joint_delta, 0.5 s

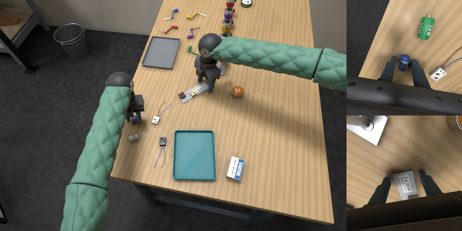R joints 88 23 -101 54 -82 77 -64, 1037 -189 16, 0 5 -100, -100 -6 0, 64. L joints 82 20 -87 53 83 -85 11, 1037 147 23, 0 0 -100, -39 -92 0, 34. Torso joints 655. Camera 525 180 810, 48 -19 -86, -47 -88 -7

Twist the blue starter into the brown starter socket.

R497499500497499497498500 L494499500497497505499500
